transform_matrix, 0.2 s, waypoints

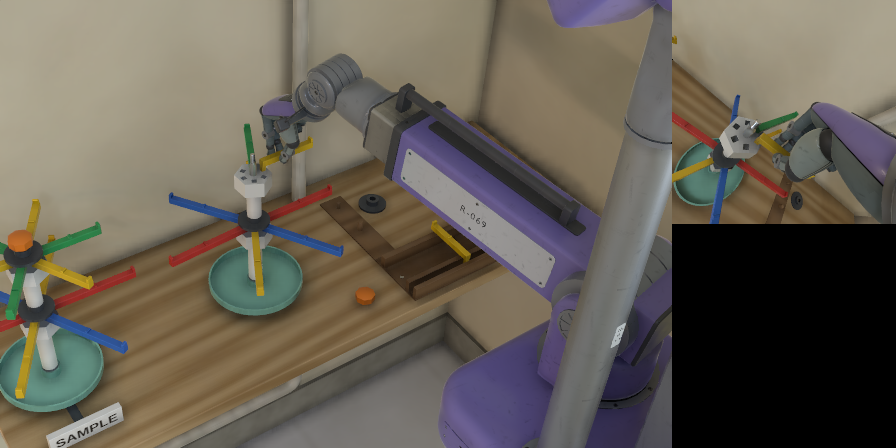R 667 122 284, 3 1 -100, 100 9 3, 7, tips 14 37 122, 24 58 122, 5 58 123, -8 29 64, -17 31 57. Base. Camera -457 808 1297, 61 -44 -66, -56 -83 3
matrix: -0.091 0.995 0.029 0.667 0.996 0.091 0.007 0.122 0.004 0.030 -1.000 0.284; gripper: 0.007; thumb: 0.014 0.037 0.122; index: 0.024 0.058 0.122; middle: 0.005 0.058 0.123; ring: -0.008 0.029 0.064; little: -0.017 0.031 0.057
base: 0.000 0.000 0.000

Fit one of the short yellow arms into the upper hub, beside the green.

matrix: -0.130 0.991 0.034 0.668 0.991 0.130 0.011 0.123 0.006 0.035 -0.999 0.278; gripper: 0.000; thumb: 0.016 0.059 0.112; index: 0.022 0.050 0.119; middle: 0.006 0.046 0.118; ring: -0.008 0.029 0.062
